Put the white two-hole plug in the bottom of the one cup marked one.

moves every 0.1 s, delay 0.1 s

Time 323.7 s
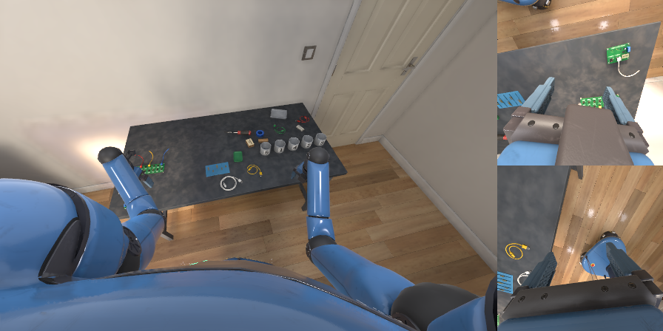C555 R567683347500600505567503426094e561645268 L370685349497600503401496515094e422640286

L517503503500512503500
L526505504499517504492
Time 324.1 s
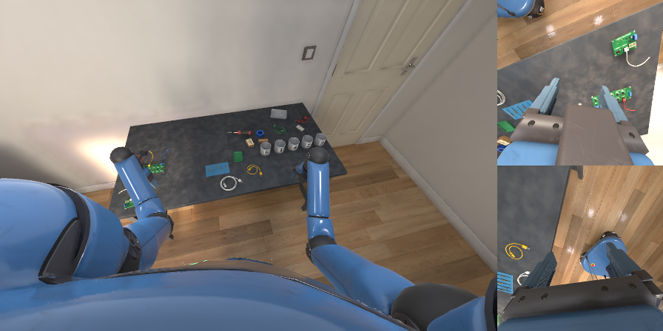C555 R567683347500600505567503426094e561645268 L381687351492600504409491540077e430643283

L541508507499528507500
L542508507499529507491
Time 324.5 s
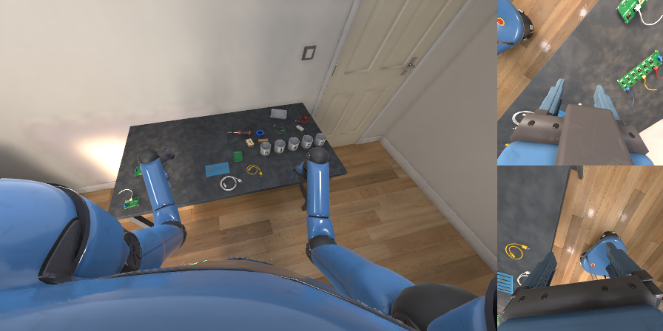C555 R567683347500600505567503426094e560645268 L399691354484598508436483575059e440647278

L541508508500528507500
L539508507500528507491
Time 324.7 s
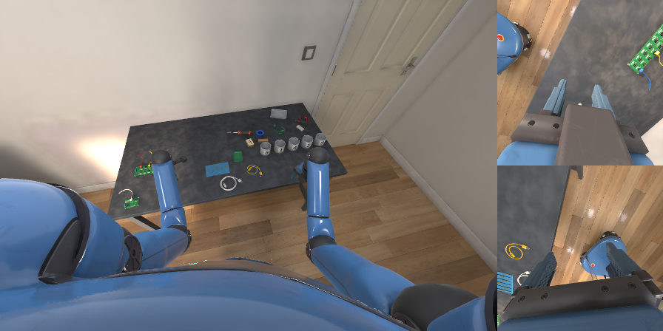C555 R567683347500600505567503426094e561645268 L409693356480597511455481587051e444649274

L538508507499529506500
L536508507499529506492
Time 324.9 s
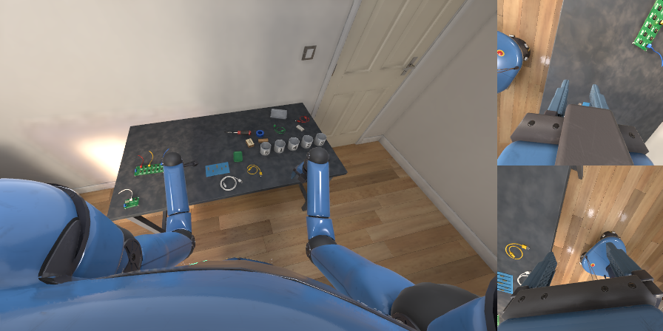C555 R567683347500600505567503426094e560645268 L417695358478596515477480595042e447650272

L535509508499528506500
L534510508499528507497
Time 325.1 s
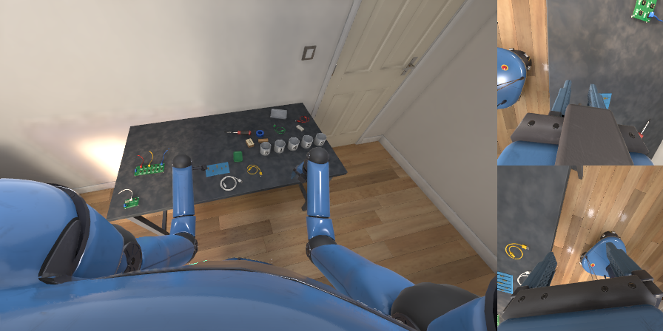C555 R567683347500600505567503426094e560645268 L425697360477595519500480598034e449650270

L537511507500528507500
L542513507500528506496
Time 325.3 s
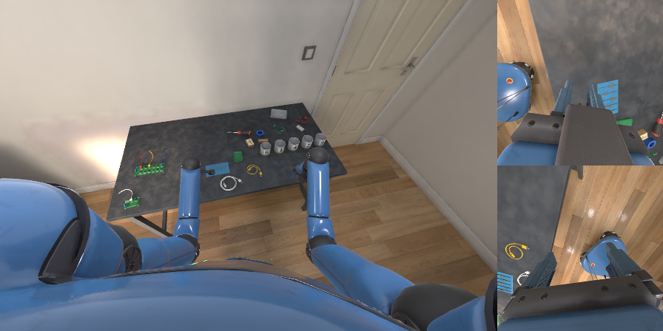C555 R567683347500600505567503426094e561645268 L433699361476594524522481596031e451650267

L541514508499529506500
L538516508499529506497
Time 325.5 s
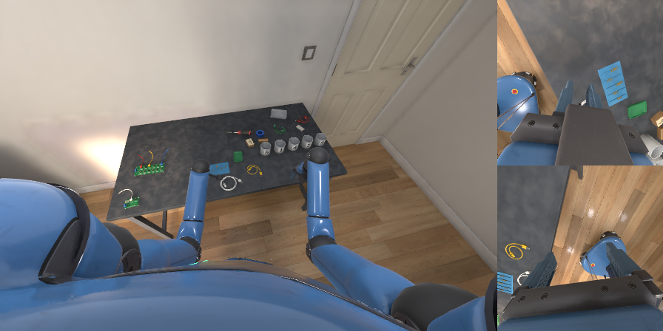C555 R567683347500600505567503426094e560645268 L443702363477593529544484588027e452651267

L534516507499528506500
L532516506499528506497
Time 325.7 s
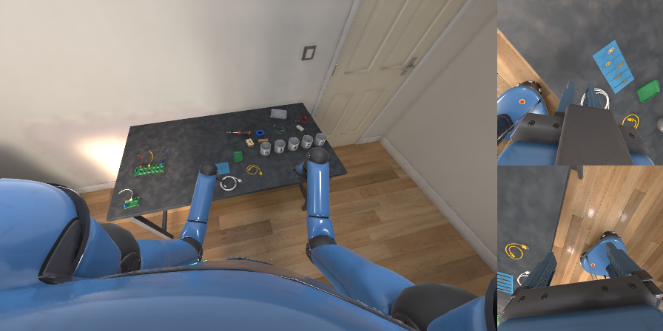C555 R567683347500600505567503426094e560645268 L450706365479592532563487577024e453651266

L529515506500526506500
L525513505500523505500
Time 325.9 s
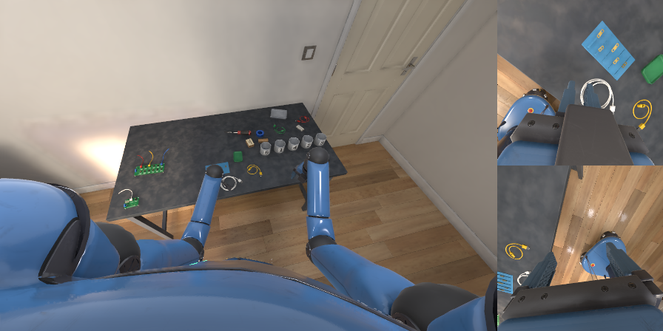C555 R567683347500600505567503426094e561645268 L457710366482591536578491562021e454651266

L519509503500518504500
L514506502500513503500
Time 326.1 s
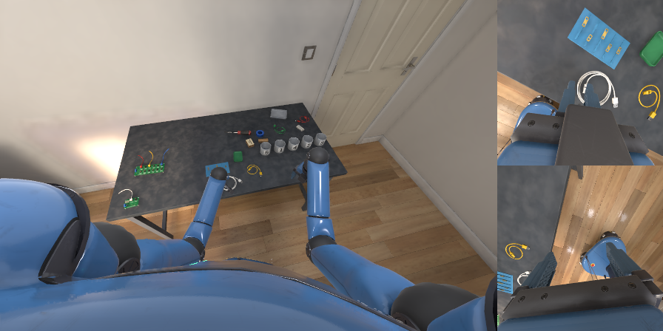C555 R567683347500600505567503426094e560645268 L462712367484591539586494550021e455651267

L508504501500507501500
L503501501500503500500
